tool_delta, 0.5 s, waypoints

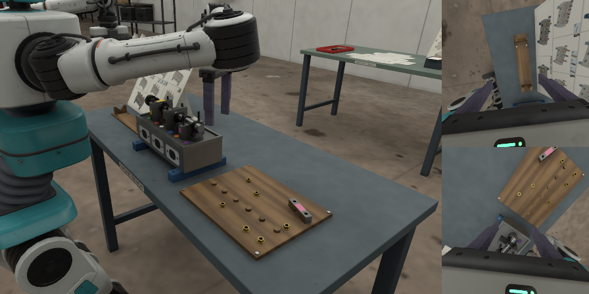R -6 316 870, -1 100 0, -43 0 -91, 91. L -410 289 1278, 0 100 0, 80 0 59, 128. Base. Camera 504, 0 43 90, 100 -1 0

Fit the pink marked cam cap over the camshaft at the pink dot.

R678559569500501442500 L500500500500500500500 B500500500
